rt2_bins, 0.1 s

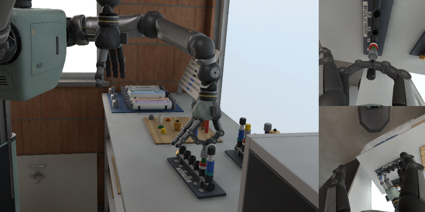R 359 -67 361, 0 0 -100, 0 100 0, 126, tips 0 -75 145, 23 74 147, 0 74 147, -23 74 147. L 652 31 145, 3 -15 -99, 88 48 -5, 0, tips 0 8 127, 23 -98 133, 0 -6 129, -23 -102 130. Base. Camera 711 -1074 573, -18 95 -27, 98 20 4

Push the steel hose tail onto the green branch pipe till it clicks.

0 128 128 128 128 128 128 0 128 128 128 128 128 128 128 128 128 128 128 128 128 128 127 128 128 128 255 128 122 123 128 130 130 128 137 119 128 130 129 128 128 128
